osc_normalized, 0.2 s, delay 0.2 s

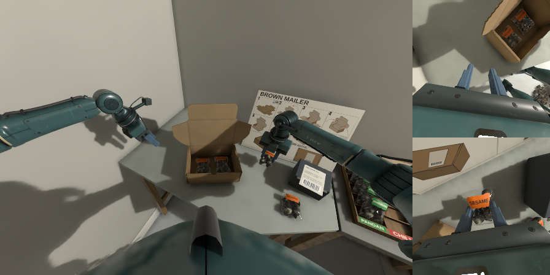R 515 -287 60, 0 0 -100, -60 -80 1, 38. L 510 209 177, 19 -35 -92, -83 -55 4, 35. Base. Head 0 43. Camera 112 0 561, 73 0 -68, 0 -100 0

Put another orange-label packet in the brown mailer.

[0.000, -0.001, 0.009, 0.000, 0.000, 0.000, 0.32, 0.000, 0.000, 0.000, 0.000, 0.000, 0.000, 0.36, 0.000, 0.000, 0.000, 0.000, 0.000]
